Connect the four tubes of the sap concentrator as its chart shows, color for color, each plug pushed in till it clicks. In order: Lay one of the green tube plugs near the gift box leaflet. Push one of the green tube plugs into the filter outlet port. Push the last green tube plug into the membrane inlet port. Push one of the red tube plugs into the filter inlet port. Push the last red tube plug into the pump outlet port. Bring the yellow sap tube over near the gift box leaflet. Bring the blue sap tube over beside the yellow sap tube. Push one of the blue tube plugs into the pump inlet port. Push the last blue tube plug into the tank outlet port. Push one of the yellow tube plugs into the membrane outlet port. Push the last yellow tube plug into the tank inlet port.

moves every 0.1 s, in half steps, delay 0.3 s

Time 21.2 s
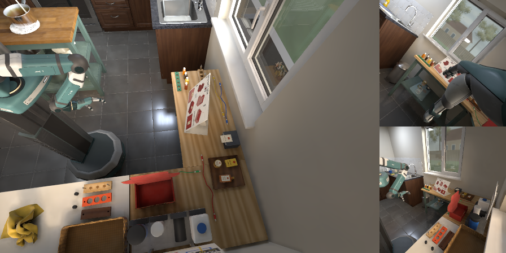C563 R347771423542588523582453533096t515488623i521606624m504606625e359675425

hold
B503500502
B510500508
B520500517
B530501526
B539501534
B548502539
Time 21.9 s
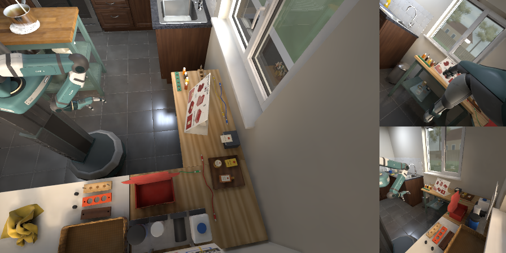C563 R350771424541588524581452535096t515488623i521606624m504606625e363675426

B555502545
B560503550
R501500502 B564503554
B567504556
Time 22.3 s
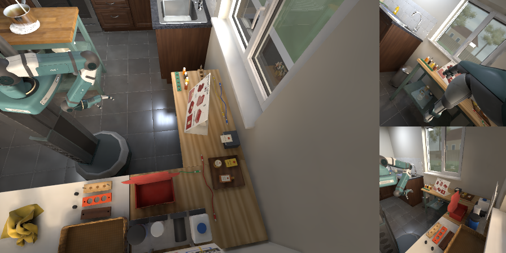C563 R365771431538588528576453544096t515488623i521606624m504606625e378675434

B569504556
B568504555
B566503553
B563503551
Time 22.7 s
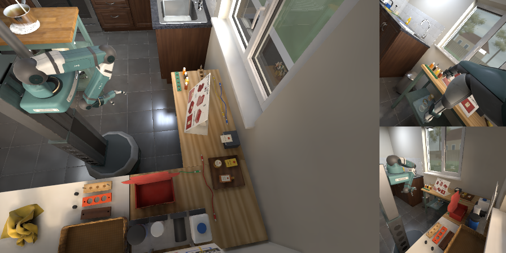C563 R386771443533588535567453557096t515488623i521606624m504606625e398675449

R498500500 B558503548
B551503543
B544502536
B536501528
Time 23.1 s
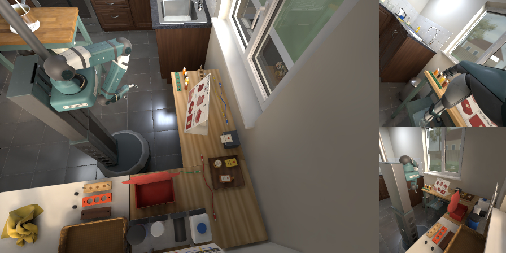C563 R404771458527588539558453567096t515488623i521606624m504606625e415675465

B526501521
B516501514
R498498498
B502501496
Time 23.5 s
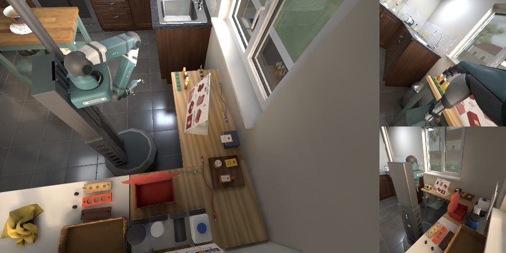C563 R414772468523588542551453572096t515488623i521606624m504606625e423675476

B502501488
B505501478
R504502500 B508501468
B510500459
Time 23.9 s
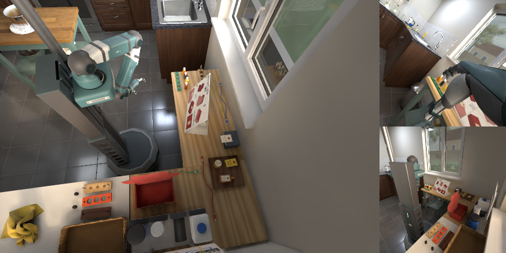C563 R415771468524588541552453571096t515488623i521606624m504606625e426675476

B512500450
B513500442
B515500435
B516500429
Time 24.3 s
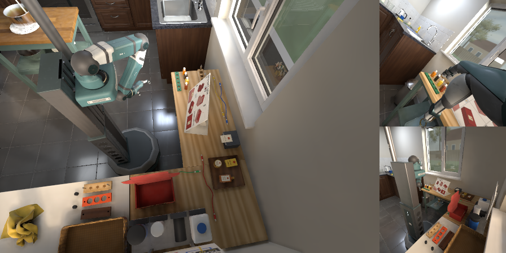C563 R427771463528588538560453565096t515488623i521606624m504606625e438675470

B517499423
R501500498 B518499418
B519499416
B520499414
